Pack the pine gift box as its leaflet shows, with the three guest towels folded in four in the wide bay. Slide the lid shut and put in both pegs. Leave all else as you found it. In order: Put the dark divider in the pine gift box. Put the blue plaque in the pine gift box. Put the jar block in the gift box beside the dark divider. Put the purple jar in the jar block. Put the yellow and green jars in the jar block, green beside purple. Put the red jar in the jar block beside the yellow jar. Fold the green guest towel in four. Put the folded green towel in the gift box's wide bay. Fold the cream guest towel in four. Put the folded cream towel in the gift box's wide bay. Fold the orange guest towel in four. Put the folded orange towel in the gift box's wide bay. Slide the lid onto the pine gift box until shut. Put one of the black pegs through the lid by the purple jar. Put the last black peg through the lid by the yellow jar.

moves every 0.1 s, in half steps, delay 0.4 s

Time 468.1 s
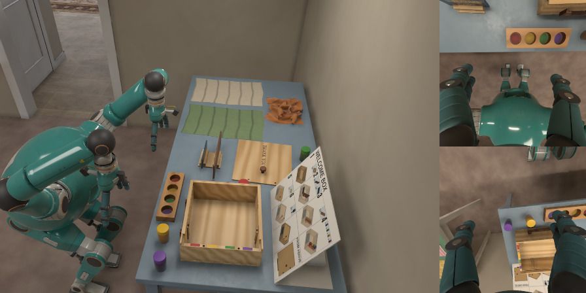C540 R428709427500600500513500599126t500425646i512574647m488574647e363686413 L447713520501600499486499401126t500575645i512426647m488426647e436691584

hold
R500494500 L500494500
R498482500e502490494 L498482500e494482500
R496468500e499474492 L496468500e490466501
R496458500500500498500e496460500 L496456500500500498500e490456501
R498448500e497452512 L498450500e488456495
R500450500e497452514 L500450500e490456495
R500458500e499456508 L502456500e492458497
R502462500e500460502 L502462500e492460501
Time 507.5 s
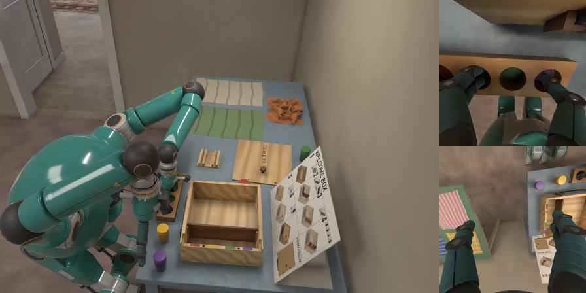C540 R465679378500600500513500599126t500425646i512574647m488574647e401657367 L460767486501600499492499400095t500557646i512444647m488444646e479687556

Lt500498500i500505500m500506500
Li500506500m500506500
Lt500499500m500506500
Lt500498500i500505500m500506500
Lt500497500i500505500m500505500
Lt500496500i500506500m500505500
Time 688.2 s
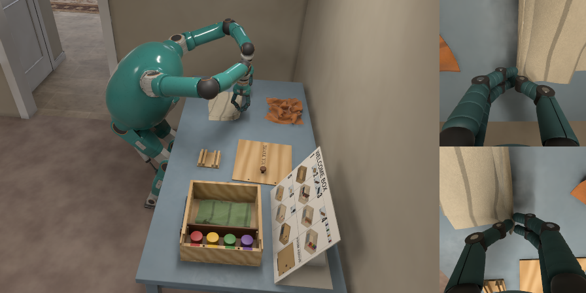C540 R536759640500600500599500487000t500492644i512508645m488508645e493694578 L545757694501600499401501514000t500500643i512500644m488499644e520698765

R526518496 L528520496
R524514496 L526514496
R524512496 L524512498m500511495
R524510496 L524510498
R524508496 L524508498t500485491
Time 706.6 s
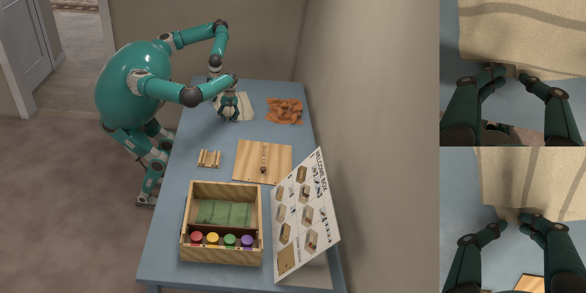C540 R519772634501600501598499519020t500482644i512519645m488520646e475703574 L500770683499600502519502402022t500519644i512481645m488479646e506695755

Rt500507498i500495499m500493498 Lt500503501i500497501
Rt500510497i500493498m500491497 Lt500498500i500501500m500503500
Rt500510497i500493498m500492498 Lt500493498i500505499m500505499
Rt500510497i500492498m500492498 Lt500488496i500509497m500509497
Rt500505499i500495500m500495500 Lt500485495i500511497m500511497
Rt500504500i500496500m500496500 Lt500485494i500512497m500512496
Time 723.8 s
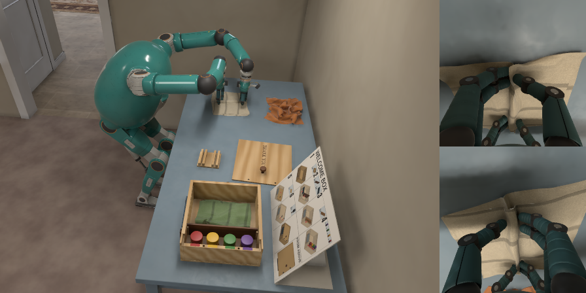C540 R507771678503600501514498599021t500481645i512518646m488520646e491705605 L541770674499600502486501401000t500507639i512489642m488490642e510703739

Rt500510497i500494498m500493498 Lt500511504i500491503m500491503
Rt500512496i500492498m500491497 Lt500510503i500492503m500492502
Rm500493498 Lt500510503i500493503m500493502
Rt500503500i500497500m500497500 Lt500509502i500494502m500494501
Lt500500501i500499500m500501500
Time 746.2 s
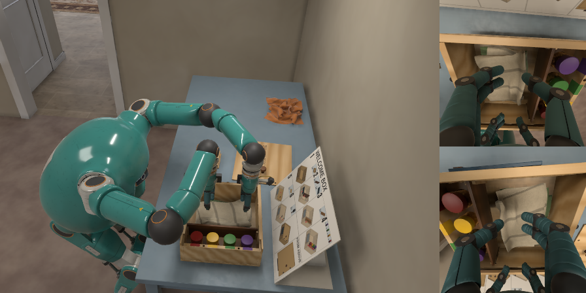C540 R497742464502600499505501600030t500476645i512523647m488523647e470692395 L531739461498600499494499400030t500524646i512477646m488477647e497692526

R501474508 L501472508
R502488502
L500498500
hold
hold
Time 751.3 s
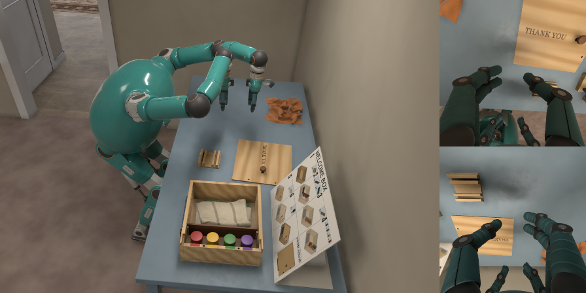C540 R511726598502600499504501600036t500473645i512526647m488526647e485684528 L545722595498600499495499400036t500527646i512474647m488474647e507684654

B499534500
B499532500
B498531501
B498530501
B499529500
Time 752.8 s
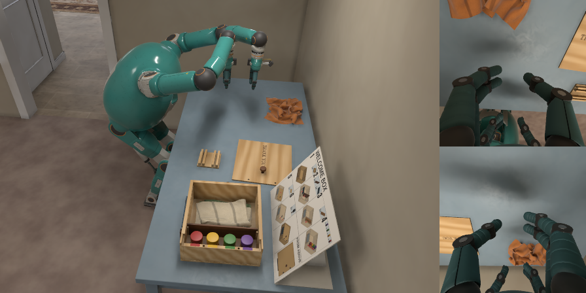C540 R515726647502600499503501600036t500473645i512526647m488526647e490684578 L549722645498600499495499400036t500527646i512474647m488474647e511684705

B500511500
B500509501
B500507501
B500505500
B500504499
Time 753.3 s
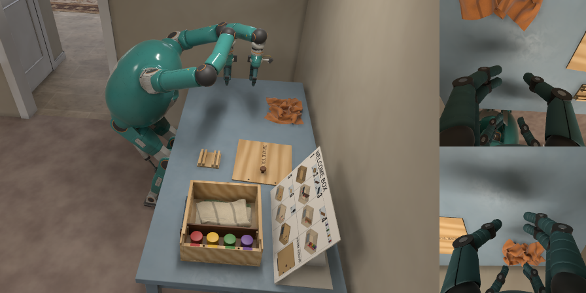C540 R516726656502600499503501600036t500473645i512526647m488526647e491684587 L550722654498600499496499400036t500527646i512474647m488474647e512684713

hold
hold
hold
R507506491500504500500 L505502508
R516510481502510500500m500501500 L510506519
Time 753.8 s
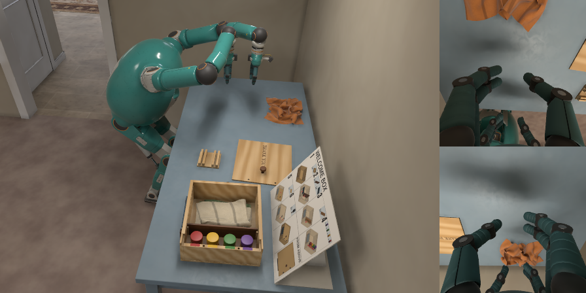C540 R516726659502600499503501600036t500473645i512526647m488526647e491684591 L550722657498600499496499400036t500527646i512474647m488474647e512684717

R526518470502518502500 L516510529500502500500
R535524461502522502500t500499500i500501500 L523512536502504500500t500501500
R545528458504526502500 L528514548502504498500
R551532460504528502500 L531514556
R560534471502526500500 L533516560502504500500
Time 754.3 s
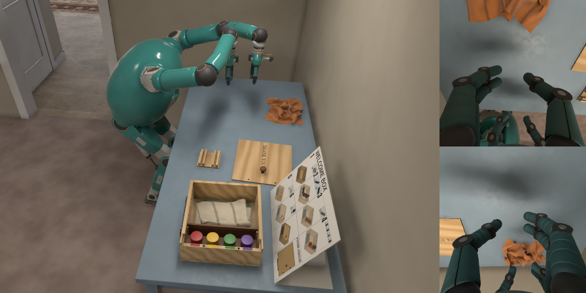C540 R519727656502600499508500600036t500473645i512526647m488526647e491685589 L552723659498600499495499400036t500527646i512474647m488474647e513685719

R567532485500522500500 L535520557502504500500i500499500m500499500
R570532494500520500500e522512524 L534524551502504498500
R572534500500520500500e525512530 L536530547502504498500
R574532502500518498500e527516534 L535536537
R574534502500518498500e529520538 L536544529500502500500
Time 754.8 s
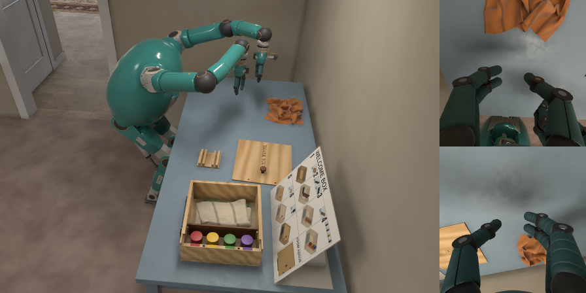C540 R533735647500600502532498595038t500472646i512527647m488527647e490691585 L560727673499600501492501400037t500528646i512474647m488474647e517686730

R574534502500520498500e530516544 L538550521500502500500
R573534504500520498500 L538554517500502500500
R573532504500520498500 L535558513
R572530502500518498500 L535556511500502498500
R566528503500516498500 L531548510
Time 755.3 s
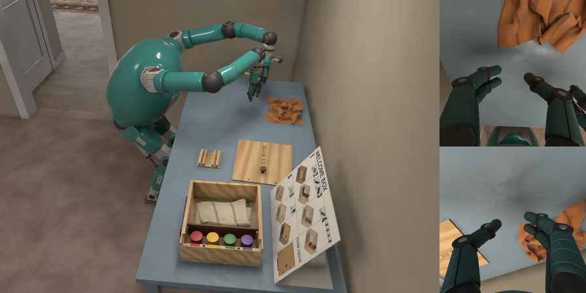C540 R553745647500600502549499587038t500472646i512527647m488527647e498696594 L570737684500600502489502401038t500528646i512473647m488473647e520691737

R554526504500514498500 L527538510500502500500
R540520501500512498500 L519530507500502500500
R528512500500508498500 L512520503
R514504501 L506510502
hold
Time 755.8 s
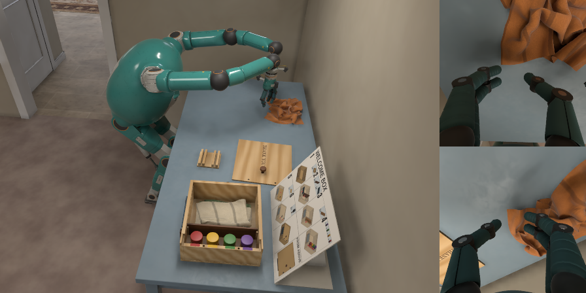C540 R572753647500600502563498578038t500472646i512527647m488527647e505701609 L579751687500600502487502401038t500528646i512473647m488473647e522700735

hold
hold
R502514498 L500510498
R504528496500498500500 L502524498
R506538496 L502536498500502500500
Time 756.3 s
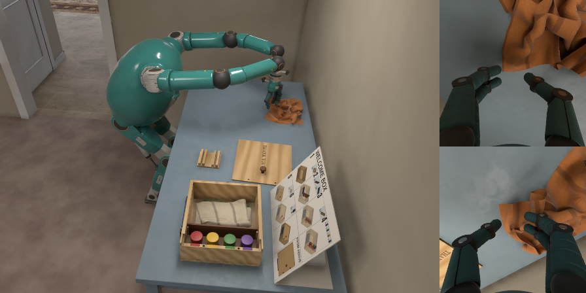C540 R577756647501600501567498575038t500472646i512527647m488527647e508704617 L582755688500600502487502401038t500528646i512473647m488473647e523703732

R508544495500496500500 L502540498
R506544496 L502538498
R504538498500498500500 L502532498
R502528498 L500524500
R502520498 L500520500
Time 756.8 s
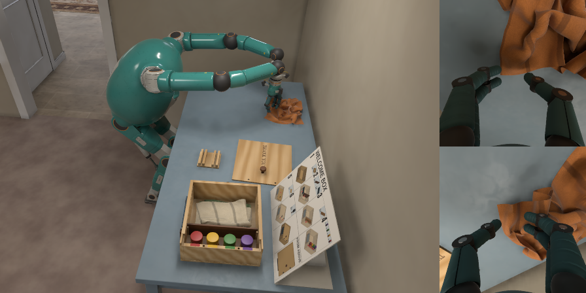C540 R578762647501600501566498575038t500472646i512527647m488527647e508706616 L582761687500600502486502401038t500528646i512473647m488473647e523706733

R500516500 L500516500
R500516500 L500514500
R500510500 L500510500
Lt500501500
hold
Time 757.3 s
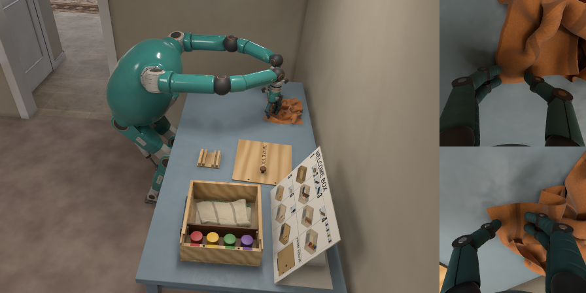C540 R579770646501600501565498576038t500472646i512527647m488527647e509712617 L582768687500600502486502401038t500528646i512473647m488473647e523710733

L500508502
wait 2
R502506500 Lt500502501
Rt500501500i500499500m500498500 L500506502t500500501i500501500m500501500
Rt500506499i500495499m500495499 Lt500494499i500505499m500506499
Rt500511497i500491498m500491498 Lt500487496i500510497m500510497
R500506500t500513496i500490497m500490497 Lt500485495i500511497m500512497
R500506500t500513496i500490497m500489497 Lt500487496i500510497m500510497
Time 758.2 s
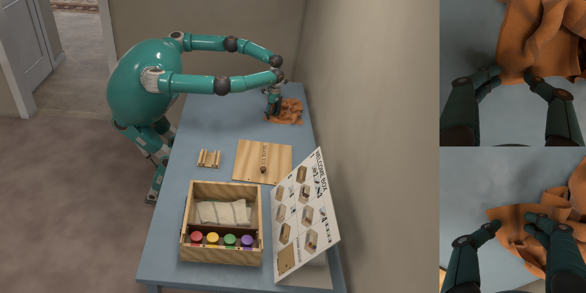C540 R578772646501600501565498576038t500472645i512527647m488527647e509713617 L582769687501600501486501401037t500527645i512473647m488473647e524710733

Rt500507499i500494499m500493499e502492502 Lt500494499i500506499m500506499
Rt500501501i500498501m500498500 Lt500500502i500502501m500502501
Rt500497503m500501502 Lt500503503i500499502m500499502
Ri500501502 Lt500504503
Rt500497502
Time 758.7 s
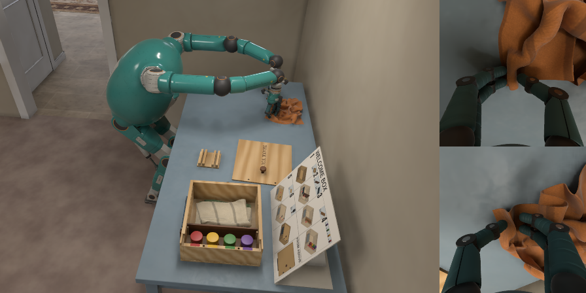C540 R579772646501600501565498576015t500484642i512517644m488517644e509713617 L582769687500600501486501401013t500514641i512484644m488484644e524711733

Rt500496502i500503501m500503501 Lt500504501i500498501m500497501
Rt500493502i500505501m500505501 Lt500507501i500495501m500495501
Rt500492502i500507501m500507501 Lt500508502i500494501m500494501
Rt500492502i500506501m500506501 Lt500508502i500494501m500494501
Rt500493502i500505501m500505501 Lt500507502i500495501m500495501
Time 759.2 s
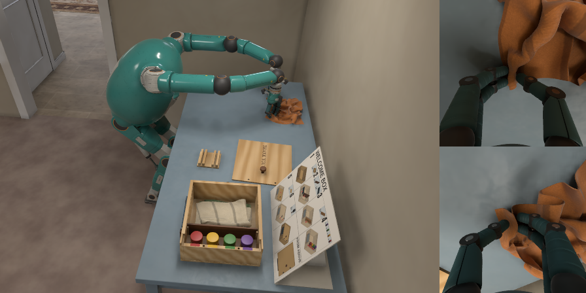C540 R579772646501600501565498576012t500486643i512515645m488514645e509712617 L582769687500600502486502401012t500514643i512485645m488485645e524711733

Rt500498501i500501500m500501500 Lt500502502i500499501m500499501
Rt500504499i500496499m500496499 Lt500496499i500504499m500505499
Rt500509497i500492498m500491498 Lt500489496i500510497m500510497
Rt500513496i500489497m500488497 Lt500485494i500513496m500513496
Rt500514494i500488496m500488496 Lt500485494i500512496m500512496
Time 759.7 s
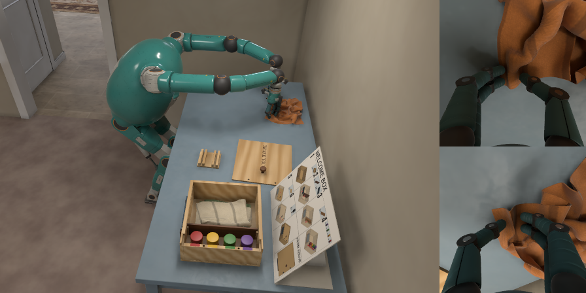C540 R579772646501600501565498576024t500480645i512521646m488521646e509712617 L582769687501600501486502401025t500520644i512479646m488479646e524710733

Rt500511496i500491497m500490497 Lt500490497
Rt500506498i500494499 Li500506499m500507499
Rt500501501i500498501m500497500 Lt500497500i500504500
Rt500504500i500496500m500496499 Lt500496499i500505499
Lt500496499i500505499
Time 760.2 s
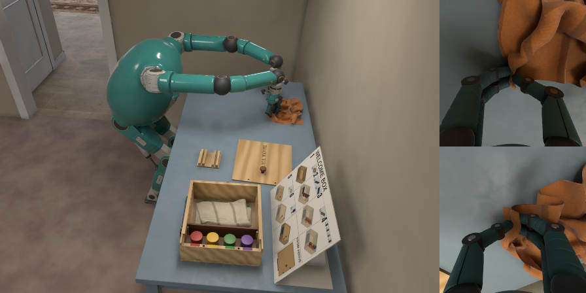C540 R579773646501600501565498576000t500494640i512510643m488509643e509712617 L582769687500600502486502401000t500506639i512491643m488491643e524711733

Rt500507497i500493498m500493498 Lt500494498i500506498m500507498
Rt500507498
Rt500509496i500491497m500490497 Lt500490496i500509497m500510496
Rt500511495i500490496m500489496 Lt500489495i500510496m500511495
Rt500512494i500489495m500488495 Lt500488495i500511496
Lt500488494m500512495
hold
Rm500488495 Li500512495
Lt500488494
hold
Lm500513495
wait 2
R500490498 L500492502t500487493m500513494
R500478496 L500480502
R500470494 L502470504i500512495
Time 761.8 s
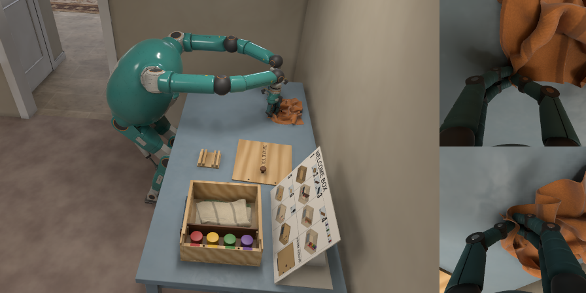C540 R579772646501600501565498576000t500496642i512507644m488508645e509712617 L582769687500600502486502401000t500505642i512493645m488493645e524711733

R498468494500498500500t500512494 L502466506
R495462492498494500500 L501464512500500498500
R493458489498488498500 L499462516500500496500
R491452483496482494500i500488495 L500452520498500494500
R488448481496478494500 L500446522497500492500
R486444479496476494500 L500446526497500492500
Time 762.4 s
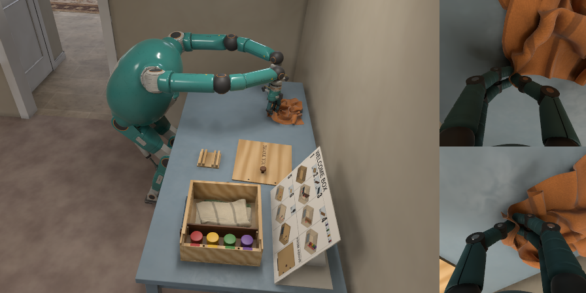C540 R578767645501600501564498577000t500496642i512507644m488508645e508709616 L582763688500600502486502401000t500505642i512493645m488493645e523708733

R486444479496476494500t500513493m500487494 L500446528497500492500
R486442479495476492500 L498444528499500492500
R486444479495476492500 L498444526499500492500
R486442481496478494500e480464478 L498444522497500492500
R487442485495482492500 L497442518497500490500
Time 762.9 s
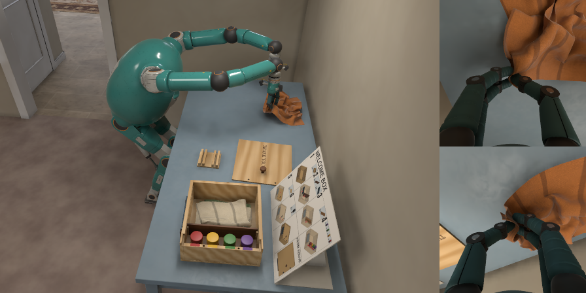C540 R576753640506600498550499587000t500495642i512507645m488508645e505702609 L582750694507600500486501401000t500505642i512493645m488493645e523700744

R489442491495486490500 L495442512499500488500e486462523
R490440495497490488500 L495440508499500488500
R490440495497492488500 L493440507499500488500
R490438495497494486500 L493440507497500486500
R490438497497494486500 L494438504497500486500
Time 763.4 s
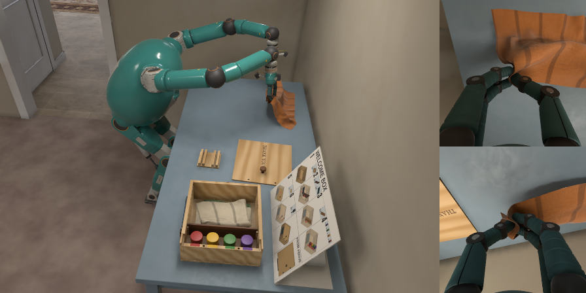C540 R572737635514599496531500595000t500496642i512507645m488508645e500693601 L582735700515599498486500401000t500505642i512493645m488493645e521692753

R490440497497492486500 L494438504499500488500t500486493
R490440497497492488500 L492440505499500488500i500512494
R490440497497492488500 L493440507499498486500
R490442497497492488500e479472492 L495440508499498486500m500513494
R492446495497494488500 L495446506499500488500
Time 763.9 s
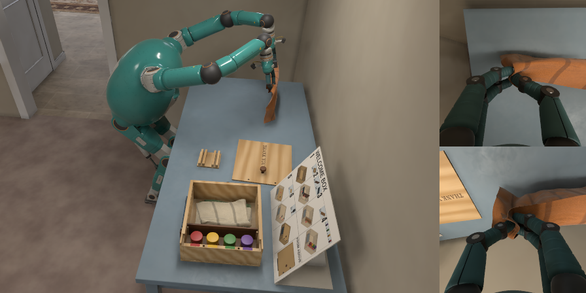C540 R570720634527596494523499597000t500496642i512507645m488508645e495686597 L580718702527596496486500401000t500505642i512493645m488493645e517683758

R494456495497494490500 L494456504499500490500i500513494
R496468494497496492500 L496470506500500494500
R498484494 L500484506
R500496496
hold
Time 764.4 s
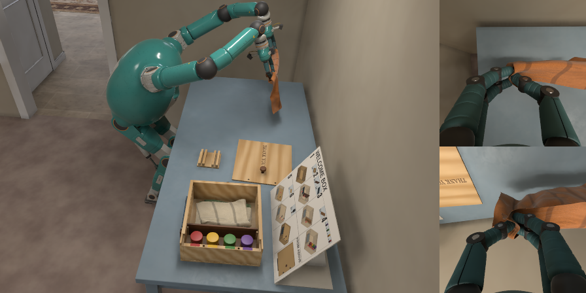C540 R568704633538592495515499599000t500496642i512508645m488508645e491679594 L578702703539592494486500401000t500505642i512493645m488493645e513676761

hold
hold
hold
hold
hold
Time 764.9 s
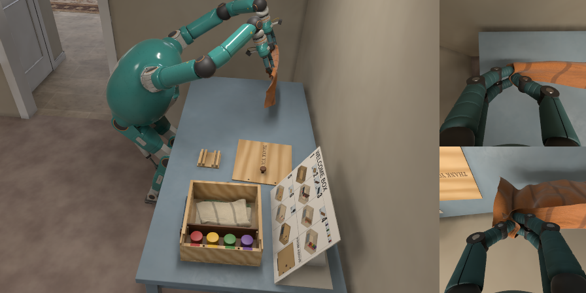C540 R567700633542591495513500599000t500496642i512508645m488508645e489678594 L578697703541591494486500401000t500505643i512493645m488493645e512674761

hold
hold
hold
hold
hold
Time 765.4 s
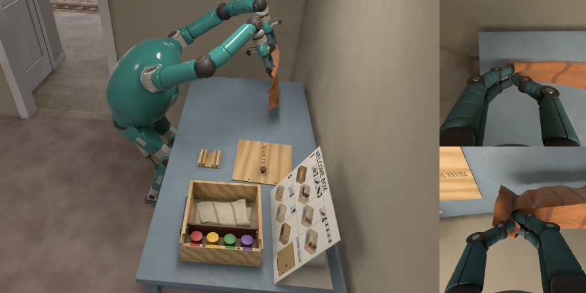C540 R567699633542591495513500599000t500496642i512508645m488508645e489677594 L578697703541591494486500401000t500505643i512493645m488493645e512674761

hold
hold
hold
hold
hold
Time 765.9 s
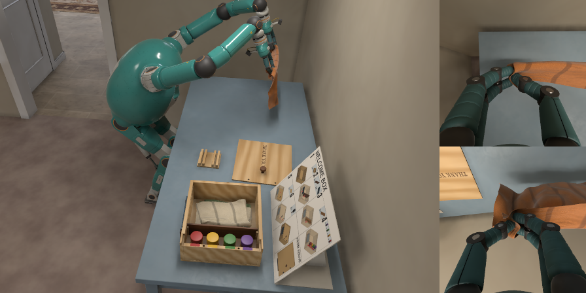C540 R567699633542591495513500599000t500496642i512508645m488508645e489677594 L578697703541591494486500401000t500505643i512493645m488493645e512674761

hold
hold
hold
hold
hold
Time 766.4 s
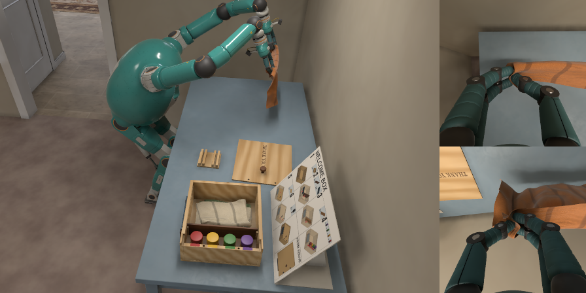C540 R567699633542591495513500599000t500496642i512508645m488508645e489677594 L578697703541591494486500401000t500505643i512493645m488493645e512674761

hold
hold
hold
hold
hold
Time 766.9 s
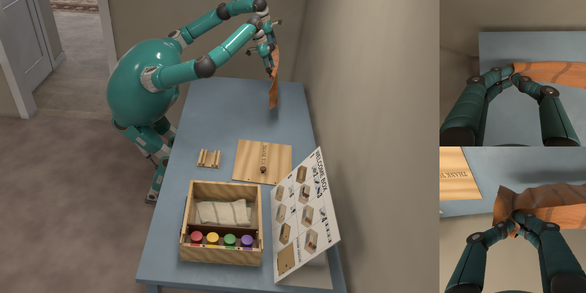C540 R567699633542591495513500599000t500496642i512508645m488508645e489677594 L578697703541591494486500401000t500505643i512493645m488493645e512674761

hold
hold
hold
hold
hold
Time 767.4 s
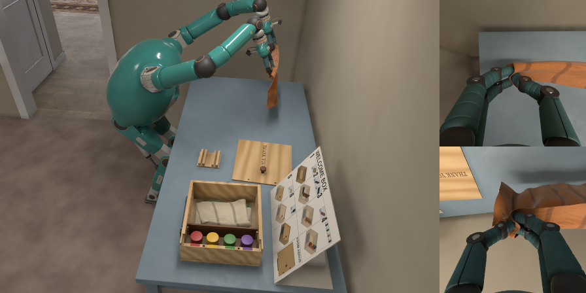C540 R567699633542591495513500599000t500496642i512508645m488508645e489677594 L578697703541591494486500401000t500505643i512493645m488493645e512674761

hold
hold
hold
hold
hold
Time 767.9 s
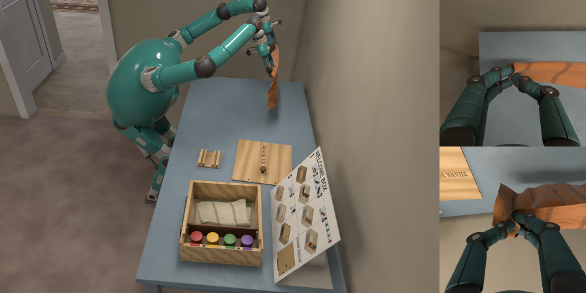C540 R567699633542591495513500599000t500496642i512508645m488508645e489677594 L578697703541591494486500401000t500505643i512493645m488493645e512674761

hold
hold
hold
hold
R498514496500500502500 L498516504
R496528496500500504500 L496530504502498502500
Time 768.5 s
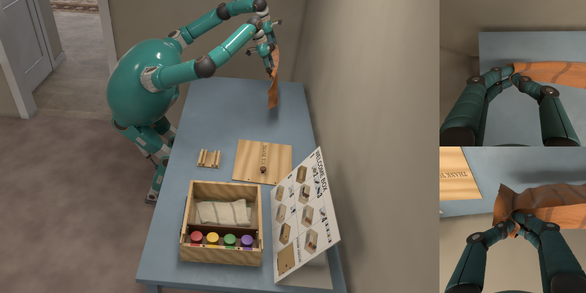C540 R567699633542591495513500599000t500496642i512508645m488508645e489677594 L578697703541591494486500401000t500505643i512493645m488493645e512674761

R494542498500502506500 L494542504502498504500
R490552499500502506500 L492550505502500506500
R488556501498502506500 L490556505503500508500
R488556499499502508500 L488558503501498508500
R488558499501502508500e499518484 L486558503501498508500
R488558501501500508500e497516484 L486558505503500508500
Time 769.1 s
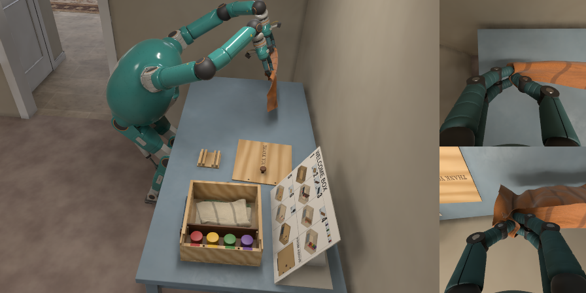C540 R566704633540592495513500599000t500496642i512508645m488508645e490680592 L577702703540591495486500401000t500505643i512493645m488493645e512676763

R482554501501500508500 L482554505502500506500
R476550502501502508500 L476552506502498506500e499510518
R468544503501502508500 L468546507501498508500
R462542503501500508500 L462540507501500508500
R458540503503500508500 L458540507503500508500
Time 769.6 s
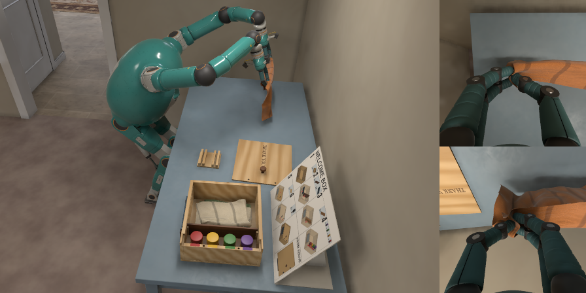C540 R562719634534594495514500599000t500496642i512508645m488508645e490685588 L573717704534594496486500401000t500505643i512493645m488493645e514681767

R458538503503500508500 L456538508503500508500
R456538506501500508500 L457538510503500510500
R456538506501500508500 L457538510501500510500
R456538506501500508500 L457538510501500508500
R456538504501502508500 L454536508503500508500
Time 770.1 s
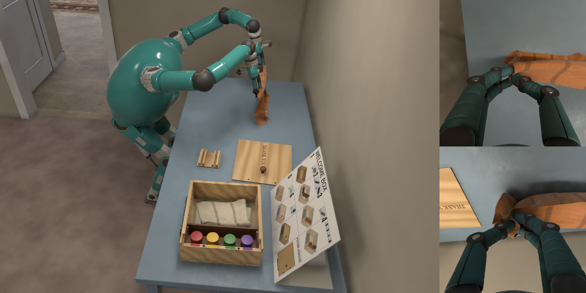C540 R553731636528596496514500599000t500496642i512508645m488508645e488689583 L564728705529596497487501401000t500505643i512493645m488493645e514684773

R456538504501502508500 L454536508503498508500
R456538504501500508500e489502489 L456538508501498508500
R456538506501500510500e489504487 L456538508501500508500e495506514
R456536506503500508500 L455538510503500510500
R456536504503500508500 L456536508503500508500
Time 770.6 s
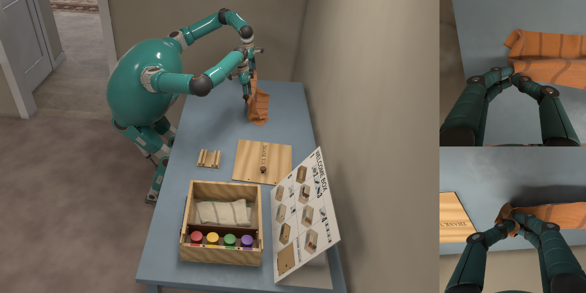C540 R541740637522597497514500599000t500496642i512508645m488508645e485692579 L552738707523597498486501401000t500505643i512493645m488493645e513687778

R456538504501500508500 L456538508503500508500
R456538506501500508500 L454538508501500508500
R456538506501502510500 L454536508501500508500
R454538504501502510500 L456536508503500508500
R454538504501500508500 L454538508503500510500
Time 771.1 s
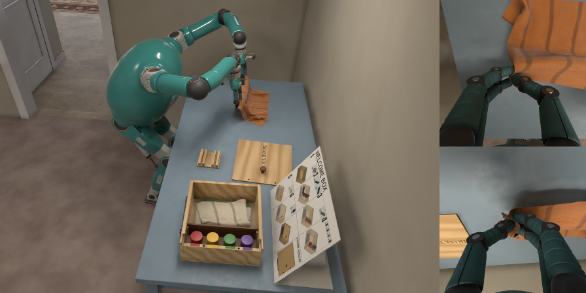C540 R529750639516599499514499599000t500496642i512508645m488508645e483694575 L541748708517599499487501401000t500505643i512493645m488493645e512689781

R456538506501500508500 L454536508501500510500
R456536506501500508500 L457534510501500508500e498506506
R460530505501500508500 L462528507502500506500
R466522503 L466522505502500506500
R470520502502500506500 L468520505502500506500
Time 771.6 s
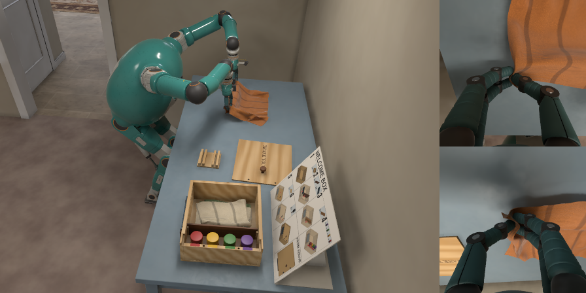C540 R517759641509600499514499599000t500496642i512508645m488508645e481698573 L528757710510599500487501401000t500505643i512493645m488493645e512692784

R470518502502500506500 L470516506502498506500
R470516502500500506500e498498500 L470516506
R470514502 L470516506500500506500
R472512502500500504500 L470514506
R476512502 L476510504502500504500
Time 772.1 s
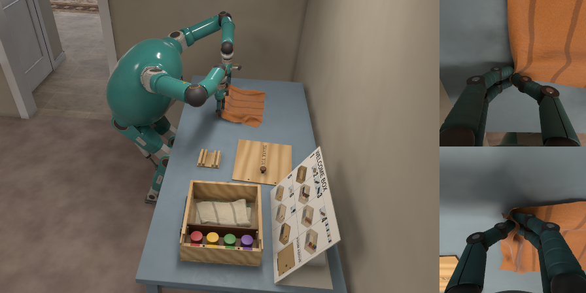C540 R507766642504600501514499599000t500496642i512508645m488508645e481700571 L519764711505600501487502401000t500505643i512493645m488493645e512694784

R484508501500502504500 L486506503
L494504502
R498502500500500502500
hold
hold
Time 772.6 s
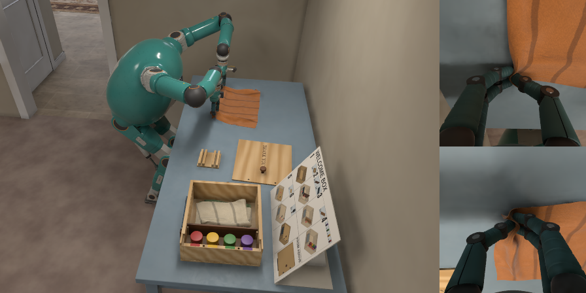C540 R500769643501600501514499599000t500496642i512508645m488508645e480700571 L511767712502600502487502401000t500505643i512493645m488493645e513695785

R500506498 L498506502
R500512498 L500508502
R500514500 L500510502
R498512500m500487494 L498510502
R498508496t500508496i500491496m500491496 Lt500491496i500509496m500509496
R498506494t500497501i500500499m500499500 L498504504t500501500i500500499m500500499
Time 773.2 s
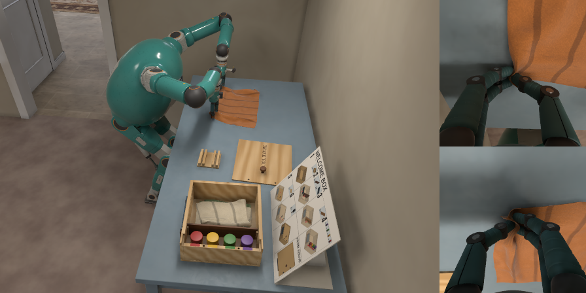C540 R499770643500600502514498599000t500496642i512508645m488508645e480701571 L511768712501600502487502401000t500505643i512493645m488493645e513696785

R497506492t500490503i500506501m500505501 L500504506t500509503i500494501m500493501
R497506492t500487504i500507502m500507502 L501504508t500510503i500493501m500492501
R497506492t500487503i500508502m500508501 Lt500511502i500491501m500491501
R498508494t500489502i500509502m500509501 L500502506t500510502i500494501
R498508494t500490502i500509502m500509501 L500504506t500511501i500496500m500496500
